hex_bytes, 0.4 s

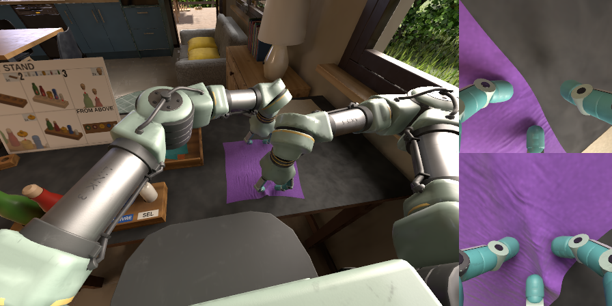R 125 459 279, -1 99 12, 6 12 -99, 36, tips 0 -26 147, 22 12 146, -24 13 146. L 109 455 487, -2 94 35, -6 -35 94, 49, tips 0 34 147, 28 -16 147, -28 -16 146. Base. Head -10 48. Camera 476, 0 75 67, 100 0 0

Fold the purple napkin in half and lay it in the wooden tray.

7D2820803800800800D538008008017D47EA7FC82F7E87FC7DE8167F880080080054F8008238018897AC7E97787B47E7800800800800800
